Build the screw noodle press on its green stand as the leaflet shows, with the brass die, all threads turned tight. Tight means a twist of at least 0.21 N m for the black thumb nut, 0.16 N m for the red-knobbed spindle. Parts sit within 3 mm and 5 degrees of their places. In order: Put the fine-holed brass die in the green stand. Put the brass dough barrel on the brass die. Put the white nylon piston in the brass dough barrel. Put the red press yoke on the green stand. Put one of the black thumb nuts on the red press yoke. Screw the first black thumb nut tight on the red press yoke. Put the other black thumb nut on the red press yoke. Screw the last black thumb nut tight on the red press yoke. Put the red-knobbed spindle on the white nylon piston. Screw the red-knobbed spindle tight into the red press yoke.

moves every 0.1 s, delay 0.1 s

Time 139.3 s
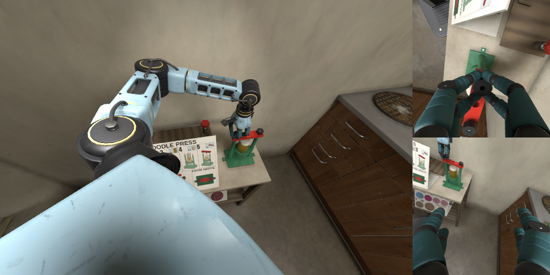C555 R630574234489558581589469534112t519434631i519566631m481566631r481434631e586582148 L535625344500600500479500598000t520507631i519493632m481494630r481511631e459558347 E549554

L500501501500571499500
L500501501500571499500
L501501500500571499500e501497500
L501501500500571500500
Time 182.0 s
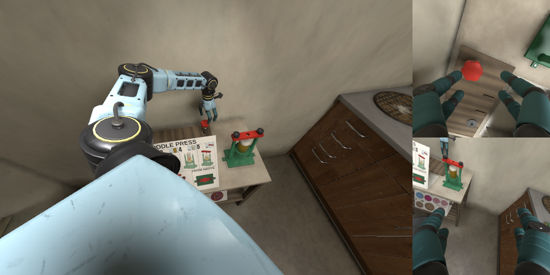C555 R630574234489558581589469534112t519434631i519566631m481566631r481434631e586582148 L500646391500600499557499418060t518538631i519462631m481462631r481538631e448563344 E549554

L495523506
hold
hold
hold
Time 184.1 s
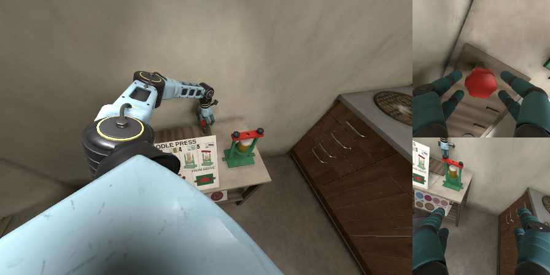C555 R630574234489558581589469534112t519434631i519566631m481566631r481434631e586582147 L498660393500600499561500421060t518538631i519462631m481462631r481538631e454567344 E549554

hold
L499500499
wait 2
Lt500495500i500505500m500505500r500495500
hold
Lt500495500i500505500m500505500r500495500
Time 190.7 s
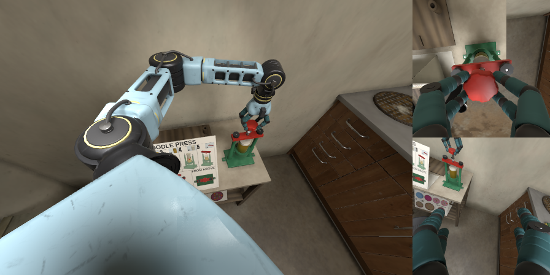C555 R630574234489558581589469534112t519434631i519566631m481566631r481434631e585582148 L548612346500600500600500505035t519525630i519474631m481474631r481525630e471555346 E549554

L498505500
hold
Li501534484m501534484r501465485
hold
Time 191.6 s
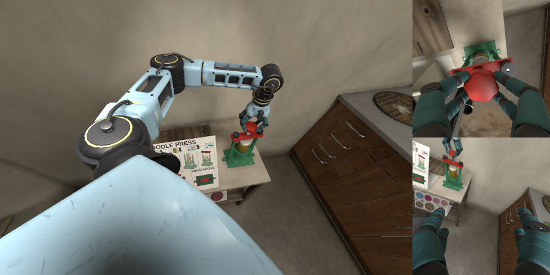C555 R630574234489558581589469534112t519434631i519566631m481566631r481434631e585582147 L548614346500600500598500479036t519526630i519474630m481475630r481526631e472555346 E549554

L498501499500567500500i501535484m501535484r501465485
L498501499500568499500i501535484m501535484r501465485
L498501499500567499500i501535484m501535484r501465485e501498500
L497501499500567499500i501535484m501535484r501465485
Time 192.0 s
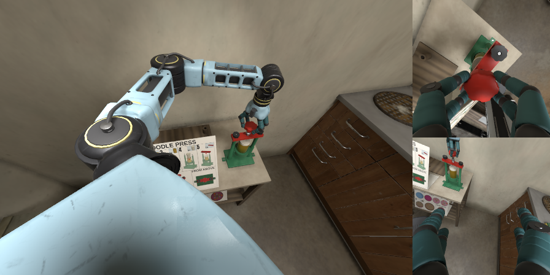C555 R630574234489558581589469534112t519434631i519566631m481566631r481434631e585582148 L548614346500600500558500418036t519526630i519474630m481474631r481526631e472555346 E549554

L498501499500567500500i501535484m501535484r501465485
L498501499500568500500i501535484m501535484r501465485
L498501499500568500500i501535483m501535483r501465484
L498501499500568500500i501535483m501535483r501465484
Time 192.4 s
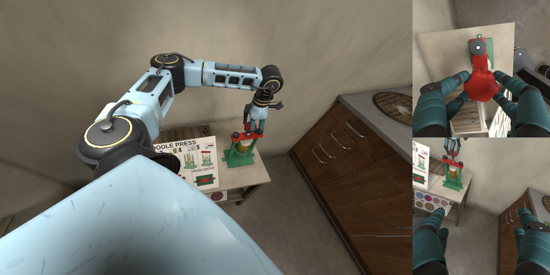C555 R630575234489558581589469534112t519434631i519566631m481566631r481434631e585582148 L548615346500600500486500401036t519526630i519474630m481474631r481526631e472555346 E549554

L498501499500568500500i501535483m501535483r501466484
L498500499499568500500i501535484m501535484r501466485
L497500499499567500500i501535484m501535484r501466485
L497500499499564500500i501535483m501535483r501466484
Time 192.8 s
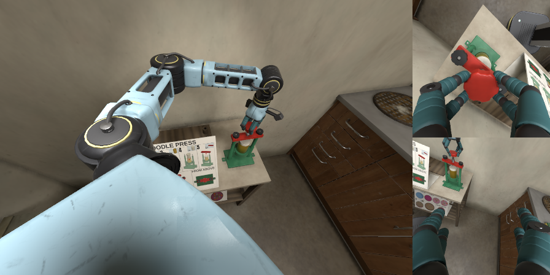C555 R630575234489558581589469534112t519434631i519566631m481566631r481434631e585582147 L548615346500600500422500438036t519526630i519474630m481474631r481526631e471555346 E549554

L497500499500546500500i501535483m501535483r501465484
L497500499500526500500i501535483m501535483r501466484
Li501535484m501535484r501466485e503498500
Li501535484m501535484r502466485
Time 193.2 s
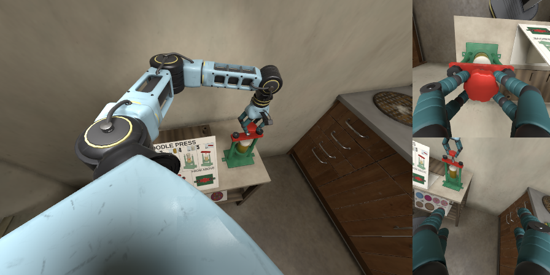C555 R630575234489558581589470534112t519434631i519566631m481566631r481434631e585582147 L548615346500600500402501482036t519526630i519474630m481474630r481526631e471555346 E549554

Li501535483m501535483r502466484
Li502535483m502535483r502466484
Li502535483m502535483r502466484
L498501499t500488497i501519494m501519494r501481494
Lt500501500i500500501m500500501r500500501
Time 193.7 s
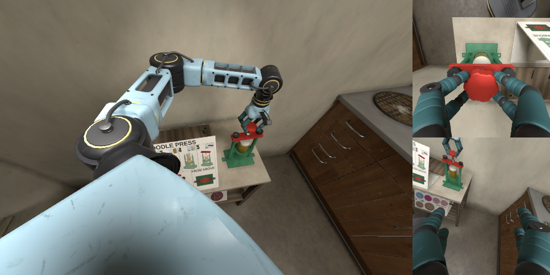C555 R630575234489558581589470534112t519434631i519566631m481566631r481434631e585582147 L548615346500600500401500483036t519526630i519474630m481474631r481526631e471554346 E549554

Lt500502500i500498500m500498500r500502500
L498501499t500504500i500497500m500497500r500504500
L498501499t500507500i500494499m500493499r500507499
Lt499507501i500493500m500493500r500508500
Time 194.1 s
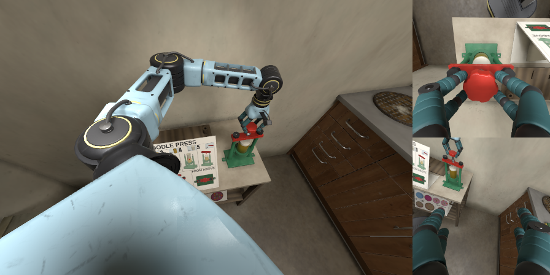C555 R630575234489558581589469534112t519434631i519566631m481566631r481434631e585582148 L548615346500600500401500483045t519530631i519469631m481469631r481530631e472554346 E549554

Lr500505500
Li500498500m500498500
hold
hold
L499499500500478500500
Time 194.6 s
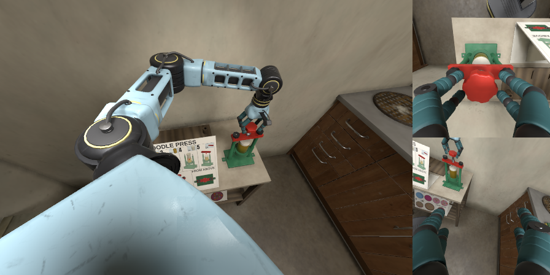C555 R630575234489558581589469534112t519434631i519566631m481566631r481434631e585582148 L548615346500600500401500483054t518535631i519465631m481465631r481535631e472554346 E549554

L499500500500455500500
L499500500500438500500
L499500500500431500500
L499499500500429500500
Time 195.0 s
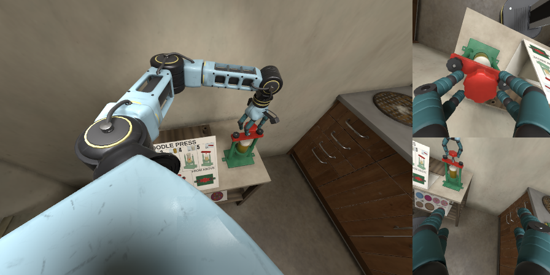C555 R630575234489558581589469534112t519434631i519566631m481566631r481434631e585582148 L548615346500600500426500432054t518535631i519465631m481465631r481535631e472555346 E549554

L498499500500428500500
L498499499500429500500
L498500499500429500500e501499500
L499500499500429500500
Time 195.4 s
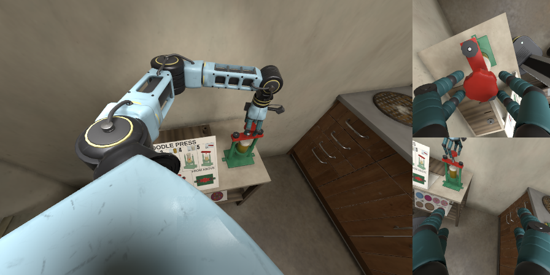C555 R630575234489558581589469534112t519434631i519566631m481566631r481434631e585582148 L548615346499600500498500400054t518535631i519465631m481465631r481535631e472556346 E549554

L499499500500428500500
L499500500501428500500
L499500500501428500500
L499500500501429500500
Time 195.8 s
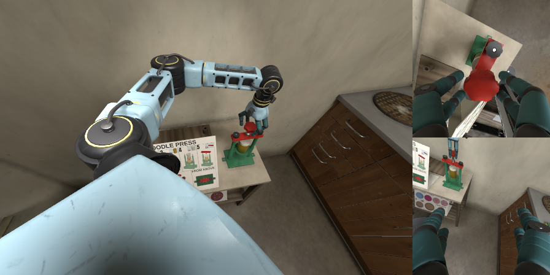C555 R630575234489558581589469534112t519434631i519566631m481566631r481434631e585582148 L548615346499600500571500430054t518535631i519465631m481465631r481535631e472556346 E549554

L499499500500429500500
L499499500500429500500
L498499499500428500500
L498500499500428500500e501500500
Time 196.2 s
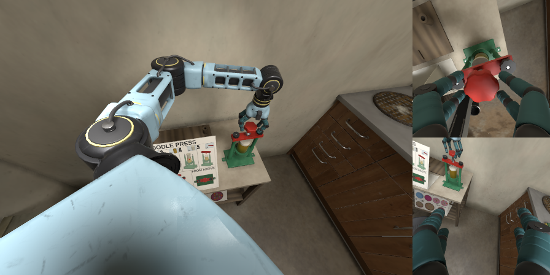C555 R630575234489558581589469534112t519434631i519566631m481566631r481434631e585582148 L548615346500600500600500503054t518535631i519465631m481465631r481535631e472557346 E549554

L499500500500428500500
L499500500500428500500
L499499500500429500500
L499499500500429500500
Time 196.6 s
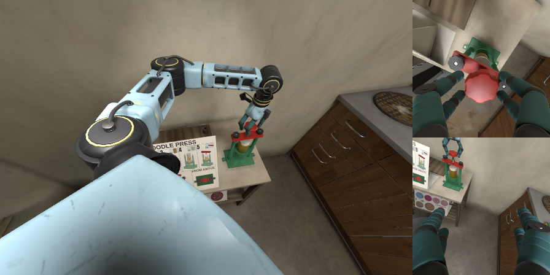C555 R630575234489558581589469534112t519434631i519566631m481566631r481434631e585582148 L549615346500600500566500575054t518535631i519465631m481465631r481535631e472557346 E549554

L499499500500429500500
L499500500500428500500
L499500500500428500500
L499500499500428500500e502499500
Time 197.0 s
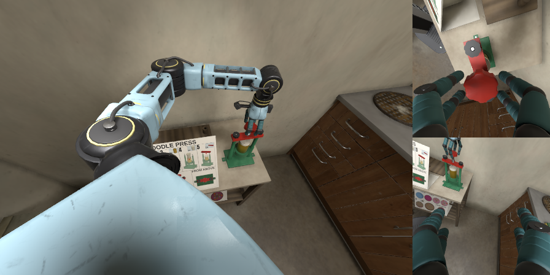C555 R630575234489558581589469534112t519434631i519566631m481566631r481434631e585582148 L549615346500600500491500600054t518535631i519465631m481465631r481535631e472558346 E549554

L498500499500429500500
L498499499500429500500
L499499500500432500500
L499499500500451500500
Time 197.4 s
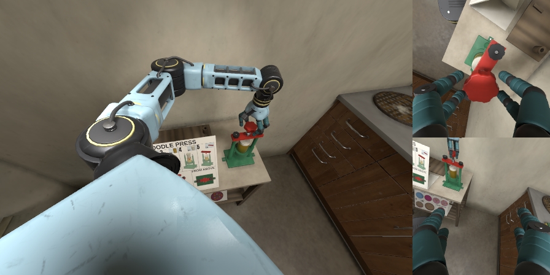C555 R630574234489558581589469534112t519434631i519566631m481566631r481434631e585582148 L548615346500600500422500563054t518535631i519465631m481465631r481535631e472558346 E549554

L499500500500472500500
hold
hold
hold
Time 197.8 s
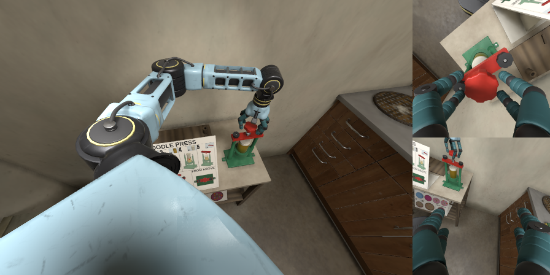C555 R630574234489558581589469534112t519434631i519566631m481566631r481434631e585582148 L549615346500600500409500542054t518535631i519465631m481465631r481535631e472558346 E549554

hold
L498499500500501500500t500489499i500511500m500511500r500489500
Lt500494499i500509499m500509499r500491499
L499499500500502500500i500503500m500504500r500496500
Lt500499500i500501500m500501500r500499500
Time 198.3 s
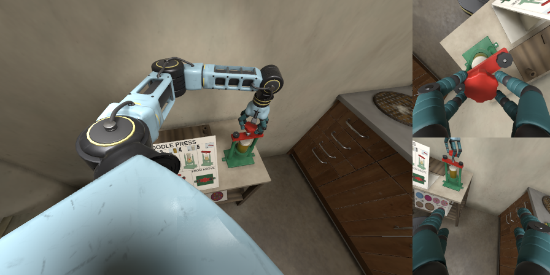C555 R630574234489558581589469534112t519434631i519566631m481566631r481434631e585582148 L549615346500600500410500543042t518529631i519471631m481471631r481529631e472558346 E549554

L499500500500502500500t500489498i500516497m500515497r500485497
L498500500500506499500t500480494i500530490m500529490r500471490
L498500500500524499500t500475491i500537484m500536484r500464484
L499500500500545500500t500477491i500534485m500534485r500466485
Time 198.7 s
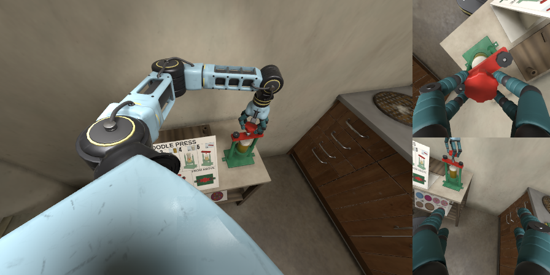C555 R630574234489558581589469534112t519434631i519566631m481566631r481434631e585582148 L549615346500600500414500551036t519526630i519473631m481474630r481526630e472558346 E549554

L499500499500561500500t500479493i500533486m500532487r500468487
L499500499500568500500t500481494i500531487m500531488r500470488
L499500499500570500500i500531488m500530488
L498500499500571500500i500530488r500471488
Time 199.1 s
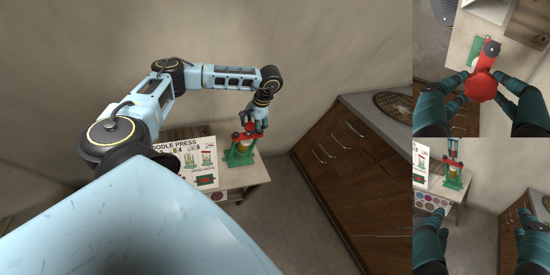C555 R630574234489558581589469534112t519434631i519566631m481566631r481434631e585582147 L549615346500600500468500595036t519526630i519473631m481474630r481526630e472558346 E549554

L498500499500571500500m500529489r500471489
L498500499500572500500e502496500
L498500499500572500500t499482494r500472489
L498500499501572500500
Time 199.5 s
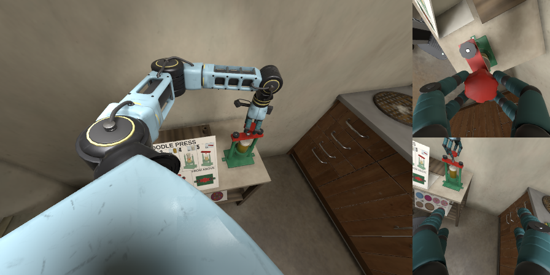C555 R630575234489558581589470534112t519434631i519566631m481566631r481434631e585582147 L548616346500600499547501588036t519526630i519473631m481474630r481526630e471558346 E549554

L498500500501571500500
L498500500500571500500
L498500500500571500500
L498500500500571500500
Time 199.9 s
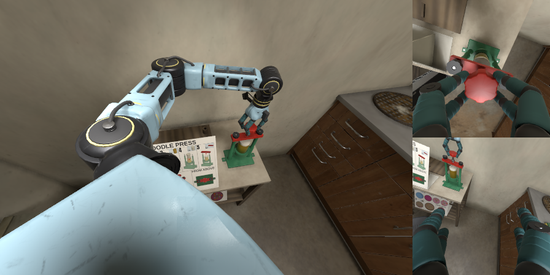C555 R630575234489558581589469534112t519434631i519566631m481566631r481434631e585583148 L548616346500600500596501528036t519526630i519473631m481474630r481526630e472557346 E549554

L498500500500571499500
L498500500500571499500
L498500500500572500500e501497500
L498500500500572500500
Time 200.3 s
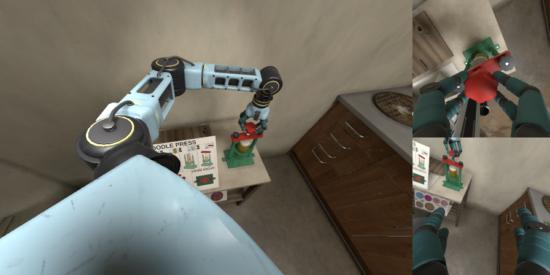C555 R630575234489558581589469534112t519434631i519566631m481566631r481434631e585582148 L549616346500600500586500450036t519526630i519473631m481474630r481526630e472557346 E549554

L498500500500572500500
L498500500500571499500
L498500500500571499500
L499500500500571500500
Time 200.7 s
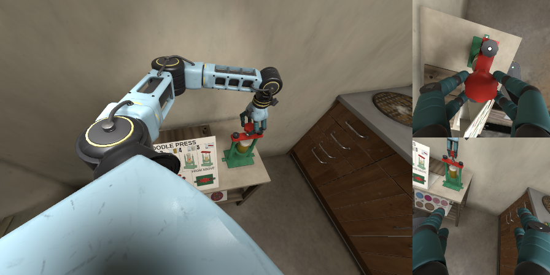C555 R630575234489558581589469534112t519434631i519566631m481566631r481434631e585583148 L548617346500600500523500403036t519526630i519473631m481474630r481526630e472557346 E549554

L499500500500571500500
L499500500500571500500
L499500500500571500500e501497500
L499500500500572500500
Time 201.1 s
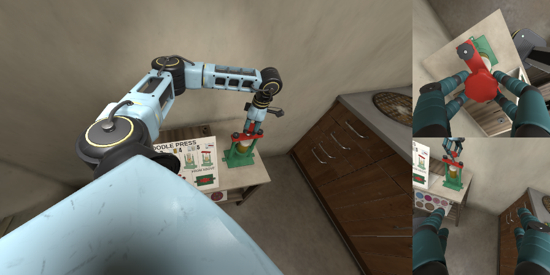C555 R630575234489558581589469534112t519434631i519566631m481566631r481434631e585583148 L549617346500600500446500416036t519526630i519473631m481474630r481526630e472556346 E549554

L499500500500572500500
L499500500499568500500
L499500500500549500500t499483495i501530488m501528489r501472489
L499500500500527500500
